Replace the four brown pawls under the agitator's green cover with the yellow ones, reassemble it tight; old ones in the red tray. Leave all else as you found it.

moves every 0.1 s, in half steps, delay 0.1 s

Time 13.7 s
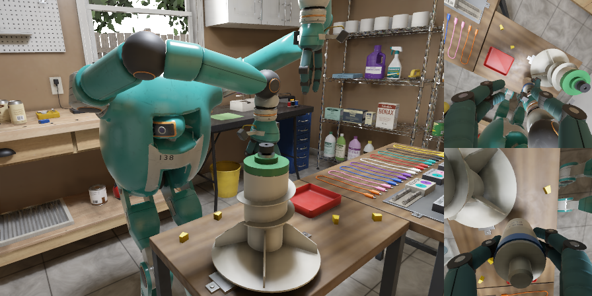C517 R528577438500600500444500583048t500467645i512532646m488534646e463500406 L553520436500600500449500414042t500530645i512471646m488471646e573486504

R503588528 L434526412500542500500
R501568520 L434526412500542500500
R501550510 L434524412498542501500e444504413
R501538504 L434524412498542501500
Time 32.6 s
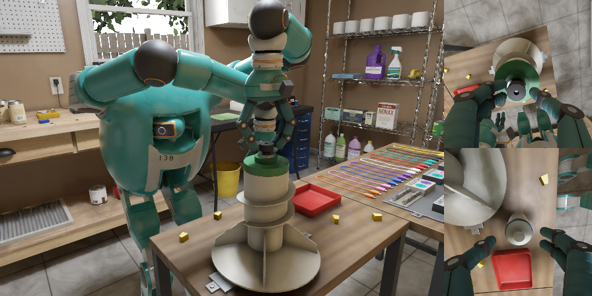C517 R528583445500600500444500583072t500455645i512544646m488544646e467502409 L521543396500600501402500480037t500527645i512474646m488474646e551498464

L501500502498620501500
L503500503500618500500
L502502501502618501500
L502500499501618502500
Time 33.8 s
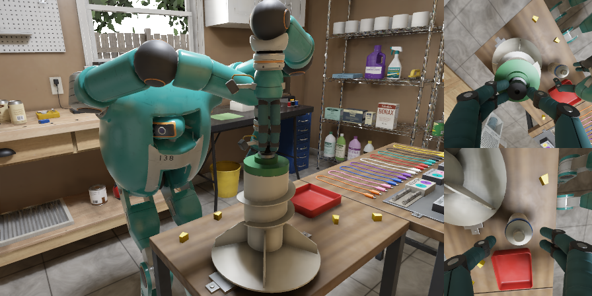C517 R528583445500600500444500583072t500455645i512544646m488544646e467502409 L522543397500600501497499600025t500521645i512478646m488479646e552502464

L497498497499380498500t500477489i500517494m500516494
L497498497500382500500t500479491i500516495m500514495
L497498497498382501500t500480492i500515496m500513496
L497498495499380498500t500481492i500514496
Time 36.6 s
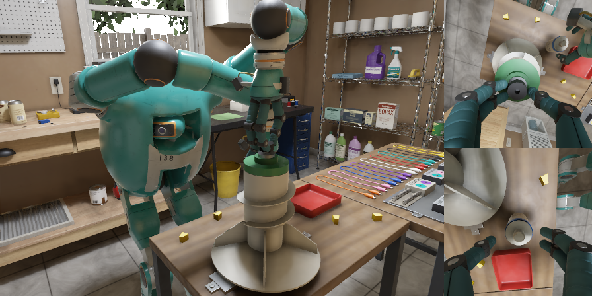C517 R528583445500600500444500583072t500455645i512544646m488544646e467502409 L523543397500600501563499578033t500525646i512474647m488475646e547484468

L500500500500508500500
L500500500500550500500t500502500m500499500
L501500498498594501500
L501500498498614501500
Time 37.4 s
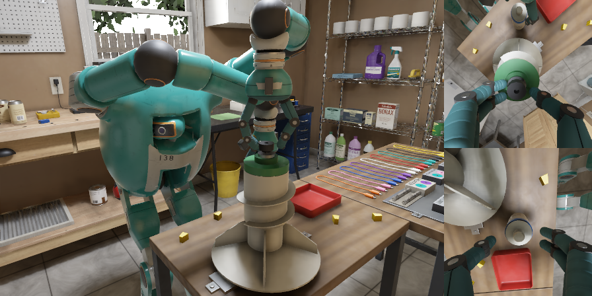C517 R528583445500600500444500583072t500455645i512544646m488544646e467502409 L523543396500600500594500465037t500527646i512474647m488474646e549490466

L498500499500618500500e502508499
L498500499500616500500
L498500499501616502500
L498500501501616502500
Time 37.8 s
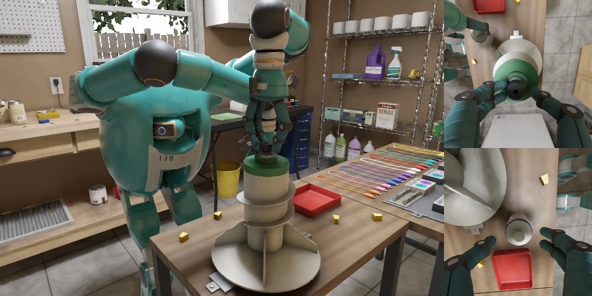C517 R528583445500600500444500583072t500455645i512544646m488544646e467502409 L522542396500600500543500410037t500527646i512474647m488474646e549492466

L498500501500616500500
L496500501498618501500
L498502501500616500500
L501502502500616500500
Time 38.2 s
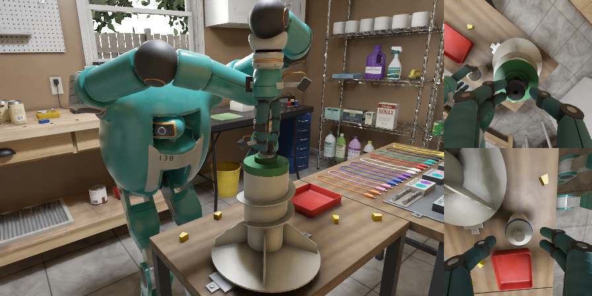C517 R528583445500600500444500583072t500455645i512544646m488544646e467502409 L522543396500600500447500415037t500527646i512474647m488474646e550496465

L499500502501616502500
L499500502501616502500e502504501
L501500502500618500500
L501498502498618501500
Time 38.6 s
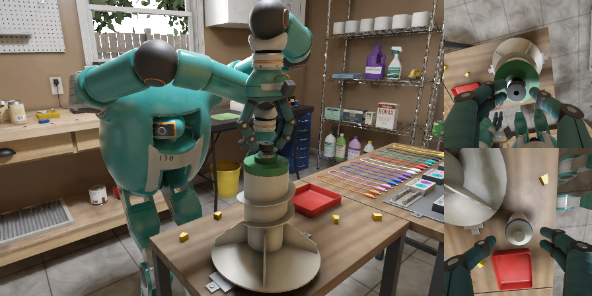C517 R528583445500600500444500583072t500455645i512544646m488544646e467502409 L521543396500600500403500476037t500527646i512474647m488474646e551497464

L501500502501616502500
L502500501500618500500
L502502501500618500500
L501500502501616502500
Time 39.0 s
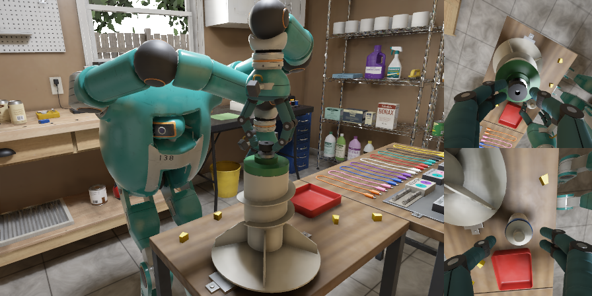C517 R528583445500600500444500583072t500455645i512544646m488544646e467502409 L522543397500600500421500561037t500527646i512474647m488474646e551500464

L501500502501616502500t500496500i500504500m500504500
L502500501500618500500t500495500i500505500
L502500499500608500500t500495500m500504500
L501500498500566500500t500495500i500505500m500504500
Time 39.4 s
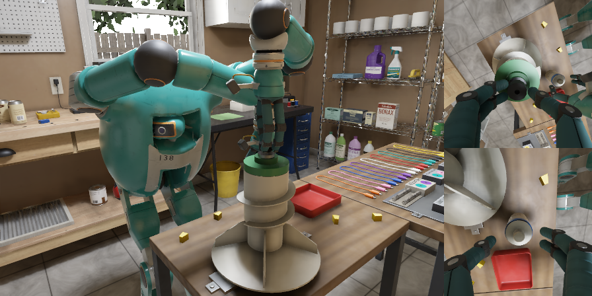C517 R528583445500600500444500583072t500455645i512544646m488544646e467502409 L522543397500600500496500600030t500524646i512477647m488477646e552502464

L502500499500524500500t500495500i500505500m500504500
Lt500500499i500502500m500504500
L500500500500492500500t500501500i500500499m500504501
L500500500500450500500t500491497i500507498m500505499e501490504
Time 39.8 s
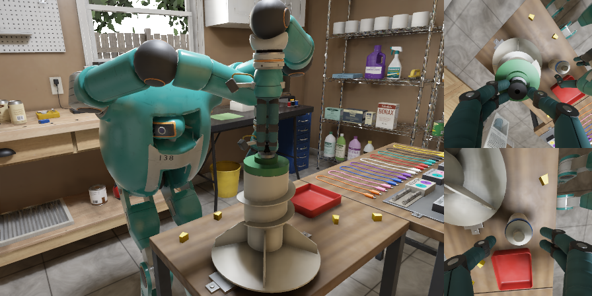C517 R528583445500600500444500583072t500455645i512544646m488544646e467502409 L522543397500600500514500599027t500523646i512479647m488480647e552502463

L498500501500406500500t500475490i500518493m500515494
L496500501500388500500t500463480i500527488m500525488
L496498499500384500500t500463480i500528488m500525488
L497498497499382498500t500462477i500531486m500527486
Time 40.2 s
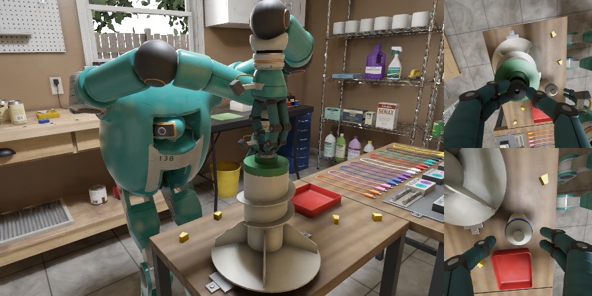C517 R528583445500600500444500583072t500455645i512544646m488544646e467502409 L522543397500600501449499586021t500520645i512480646m488482646e552501464

L497498495499384498500
L498498494500382500500
L498498494500382500500
L498498494499384498500
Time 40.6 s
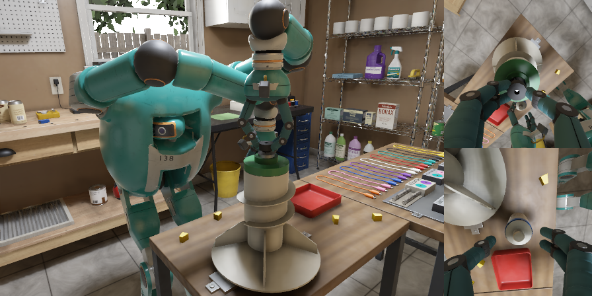C517 R528583445500600500444500583072t500455645i512544646m488544646e467502409 L521543397500600501400500504021t500519645i512481646m488482646e551499464

L500498494499384498500e495482503
L500498494498384499500
L502498493498382499500
L503498495500382500500
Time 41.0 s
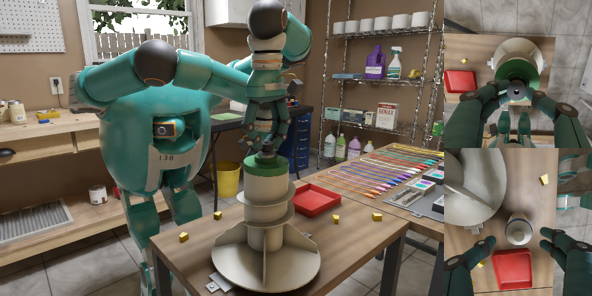C517 R528583445500600500444500583072t500455645i512544646m488544646e467502409 L521543397500600500426500433021t500519644i512480646m488482646e550496465

L503498495500382500500
L505498495500384500500
L505498497499382498500t500464479m500529486
L503498497499382498500
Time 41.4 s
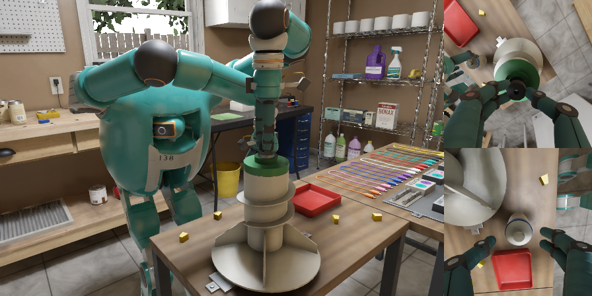C517 R528583445500600500444500583072t500455645i512544646m488544646e467502409 L522543396500600501516501401021t500519644i512480646m488482646e549494465

L504498499498382499500
L504498499498384499500e498482507
L504498499500382500500
L502498499500382500500
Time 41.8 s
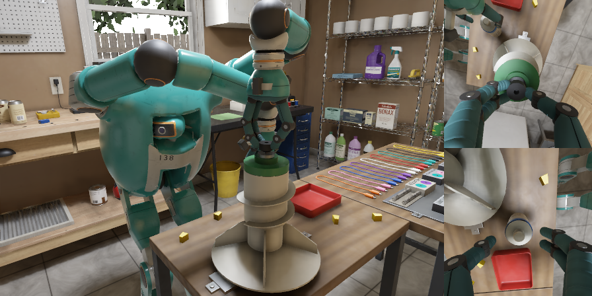C517 R528583445500600500444500583072t500455645i512544646m488544646e467502409 L522543396501600500580500441021t500519644i512480646m488482646e549491466

L502498501499382498500
L501498502499384498500
L501498502499384498500e492476508
L501496502500382500500
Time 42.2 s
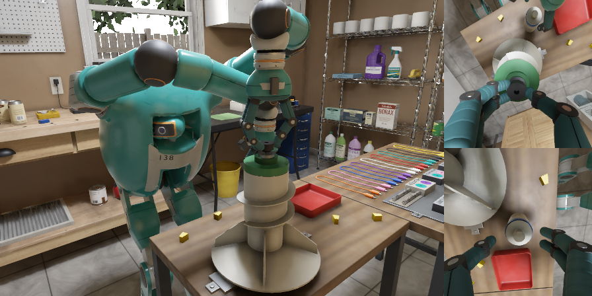C517 R528583445500600500444500583072t500455645i512544646m488544646e467502409 L523543397500600500593500536021t500519644i512480646m488482646e548487467

L498496501500390500500
L498496501500432500500
L500496500500478500500
L500496500500496500500
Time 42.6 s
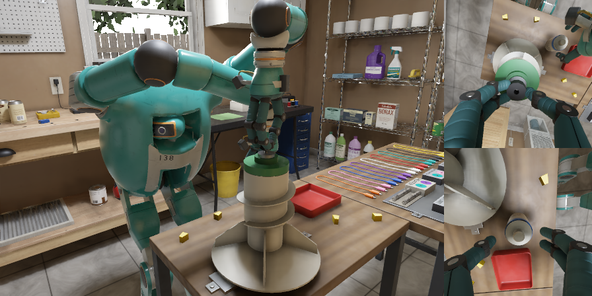C517 R528583445500600500444500583072t500455645i512544646m488544646e467502409 L523542397500600500563500578021t500519644i512480646m488482646e547484468

hold
hold
hold
L500492500t500481492i500517494m500516494
L502482499t500501500i500501500m500501500
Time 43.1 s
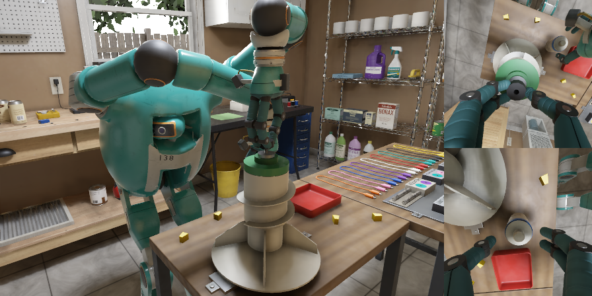C517 R528583445500600500444500583072t500455645i512544646m488544646e467502409 L523541397500600500563500578021t500519644i512480646m488482646e547484468

L511470503500508500500t500499500
L525464508500518500500m500501500
L561474519500536500500t500499500m500501500
L592494530500556500500t500496499i500505499m500504499
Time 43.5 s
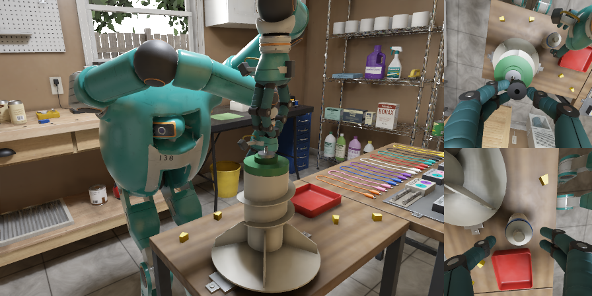C517 R528583445500600500444500583072t500455645i512544646m488544646e467502409 L529534399500600500574500567025t500522645i512479647m488481647e549482471

L604518535500572500500t500492497i500508498m500507498
L597538532500580500500t500491497
L579564527500582500500
R499496498t500505500i500496500m500496500 L561588519500582500500t500492498
